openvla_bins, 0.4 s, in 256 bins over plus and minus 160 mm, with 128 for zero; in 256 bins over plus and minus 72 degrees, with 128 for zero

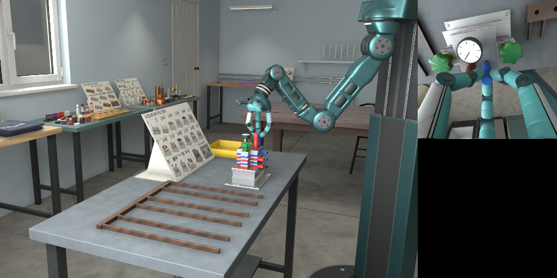R 197 -21 1570, 1 98 21, 88 -11 46, 11, tips 0 -15 151, 11 7 151, -11 6 151. Base. Camera 1316, 1 -98 -22

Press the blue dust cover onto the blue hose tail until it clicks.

128 123 127 128 128 128 23 128 128 128 128 128 128 127 128 128 128 128 128
